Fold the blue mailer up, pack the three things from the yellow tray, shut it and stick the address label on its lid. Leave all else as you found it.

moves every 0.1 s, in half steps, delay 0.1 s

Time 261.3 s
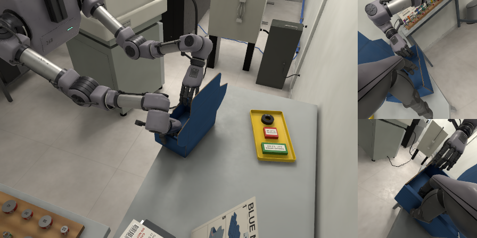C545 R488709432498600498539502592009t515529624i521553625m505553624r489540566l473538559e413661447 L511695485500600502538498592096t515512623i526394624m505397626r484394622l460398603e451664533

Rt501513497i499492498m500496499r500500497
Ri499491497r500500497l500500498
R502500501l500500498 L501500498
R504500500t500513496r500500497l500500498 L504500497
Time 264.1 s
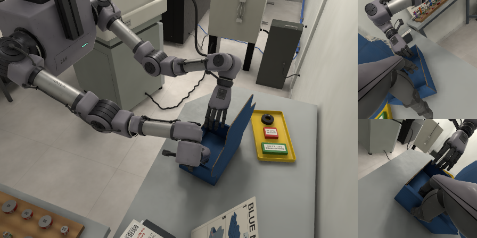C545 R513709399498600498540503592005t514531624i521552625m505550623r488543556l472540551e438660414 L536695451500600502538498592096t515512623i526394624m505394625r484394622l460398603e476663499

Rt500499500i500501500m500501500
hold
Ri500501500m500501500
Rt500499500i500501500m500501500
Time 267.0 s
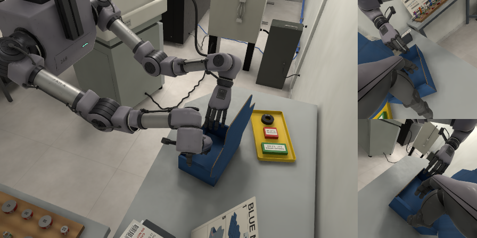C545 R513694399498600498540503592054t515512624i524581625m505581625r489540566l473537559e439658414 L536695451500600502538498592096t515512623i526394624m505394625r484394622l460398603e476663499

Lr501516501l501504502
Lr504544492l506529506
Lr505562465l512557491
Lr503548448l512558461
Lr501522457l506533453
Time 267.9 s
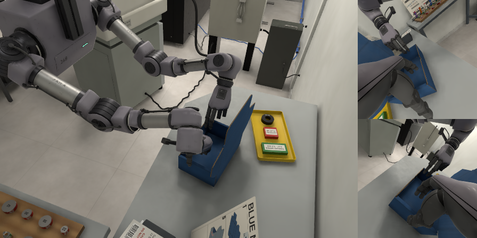C545 R513694399498600498540503592054t515512624i524581625m505581625r489540566l473537559e439658414 L536695451500600502538498592096t515512623i526394624m505394625r489461569l473463563e476663499

R464484449495528502500 L536474538505484496500t500492501i499511501m500508500r500499498
R454482438493534501500 L542470548505480496500t500490501i499511500m500510500
R450486441494534499500 L543472551503478495500t500488501i499511500m500511500
R448492449495536497500 L540476552502478496500i499506500m500511500
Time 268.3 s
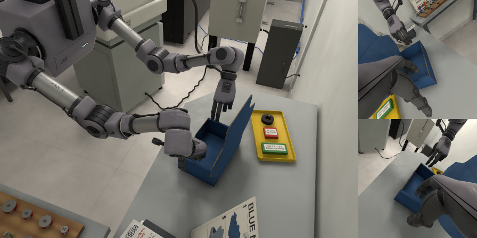C545 R507691389497600494555506583054t515512624i524581625m505581625r489540566l473537559e433665410 L542691458502600505529495596087t515506624i525406625m505401625r489460566l473463559e479662502

R446498457495536497500 L536480551503480499500t500495499i500505500m500505500
R444502460493536496500 L537484557501478498500t500498498m500505500
R445504463494534494500 L535486558501478498500m500504500
R446508470497534494500 L529490559501478498500t500496500
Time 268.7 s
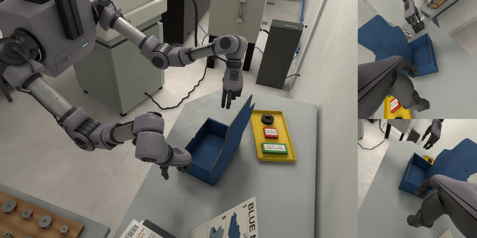C545 R495690379498600490576508565054t515512624i524581625m505581625r489540566l473537559e421676406 L551686469503600506512494599069t515496625i524414625m505411625r489460566l473463559e483661510

R445510475497534494500 L529494559501478498500i500502500m500501500
R444510481498534492500 L528498561500478500500t500499500i500500501m500501500
R447512485498534492500 L527498563498478499500t500498500i500499500
R446512486497534489500 L528500565498476499500i500499500
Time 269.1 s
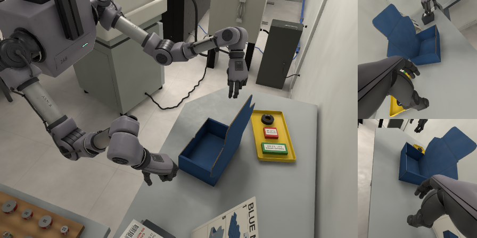C545 R482692373502599488590504542054t515512624i524581625m505581625r489540566l473537559e406686404 L558684483502600507495493600063t515493624i524416625m505414625r489460566l473463559e485662519

R446512491498534487500 L528502565498476499500
R447512494500534487500 L527504567498476499500
R447512496500532487500 L528506570498474499500
R450512500501532485500 L530506571498474499500
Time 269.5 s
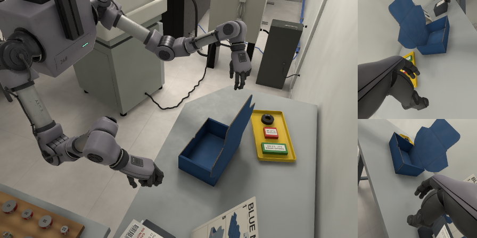C545 R471694371507599485598495517054t515512624i524581625m505581625r489540566l473537559e388694405 L564685497501600506477495597062t516492624i524415625m505415625r489460566l473463559e487663530

R451510503502530483500 L531508572497474496500
R451510503503530481500 L535510574498474495500
R452510504506530481500 L538512573498472495500
R455508503508530481500 L544512574497472494500
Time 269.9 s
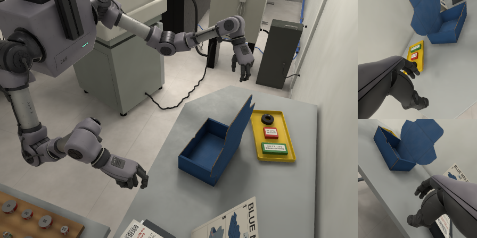C545 R460696371516597484598482493054t515512624i524581625m505581625r489540566l473537559e368698407 L571686513502600504458497591062t516492624i524415625m505415625r489460566l473463559e487663541

R460510503510530482500 L547514576498472492500
R462514502510530482500 L552514576501472489500
R464516499511528483500 L553516574501472489500
R476510498508518489500 L537510550500480491500
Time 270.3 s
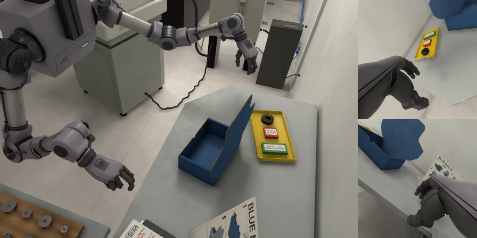C545 R451698372527595486590470469054t515512624i524581625m505581625r489540566l473537559e350698412 L582689530506600504439501579062t516492624i524415625m505415625r489460566l473463559e488660549

L514504517
hold
L501500498
hold
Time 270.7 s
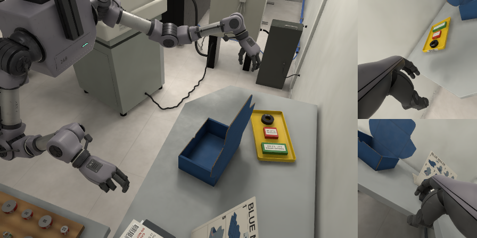C545 R448700372531594487586467461054t515512624i524581625m505581625r489540566l473537559e344697413 L586691537510599504432503574062t516492624i524415625m505415625r489460566l473463559e488659550

L500500500
hold
R499500502
hold
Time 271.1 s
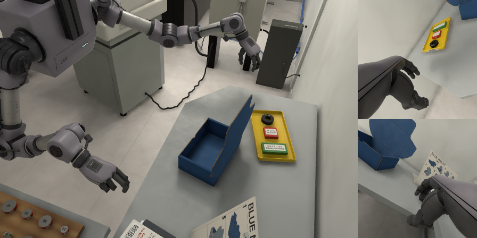C545 R448700372530594487586467461054t515512624i524581625m505581625r489540566l473537559e344697413 L587691537510599504432503574062t516492624i524415625m505415625r489460566l473463559e488659550

hold
hold
hold
B499503496
B498508487
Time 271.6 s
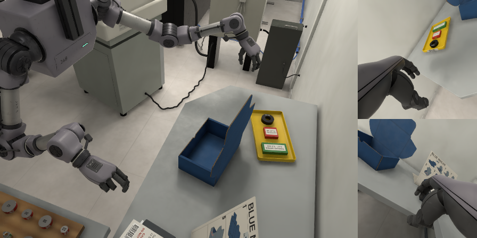C545 R448700372530594487586467461054t515512624i524581625m505581625r489540566l473537559e344697413 L587691536510599504432503574062t516492624i524415625m505415625r489460566l473463559e488659550

R499502502 B498515475
B497521465
B497527455
B497532447
